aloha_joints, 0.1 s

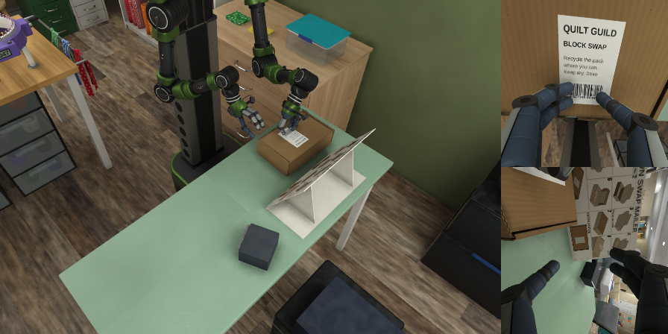R joints -19 -15 140 -8 -102 17, 478 -146 184, 90 -2 -44, 44 -1 90, 70, tips 0 -44 145, 12 43 146, -12 43 146. L joints -16 14 104 40 -102 119, 509 24 102, 0 -2 -100, -2 -100 2, 31, tips 0 25 146, 12 -23 147, -12 -23 146. Torso joints 611. Base. Camera 1198 -904 1204, -45 46 -77, 69 72 2
[-0.278, 0.242, 1.818, 0.705, -1.778, 2.084, 0.24, 0.000, 0.025, 0.146, 0.012, -0.023, 0.147, -0.012, -0.023, 0.146, -0.334, -0.267, 2.448, -0.144, -1.784, 0.291, 0.55, 0.000, -0.044, 0.145, 0.012, 0.043, 0.146, -0.012, 0.043, 0.146, 0.611, 0.000, 0.000, 0.000]

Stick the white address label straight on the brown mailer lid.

[-0.278, 0.238, 1.812, 0.703, -1.770, 2.078, 0.24, 0.000, 0.025, 0.145, 0.012, -0.023, 0.146, -0.012, -0.023, 0.147, -0.334, -0.267, 2.448, -0.144, -1.784, 0.291, 0.56, 0.000, -0.044, 0.145, 0.012, 0.043, 0.146, -0.012, 0.043, 0.146, 0.611, 0.000, 0.000, 0.000]
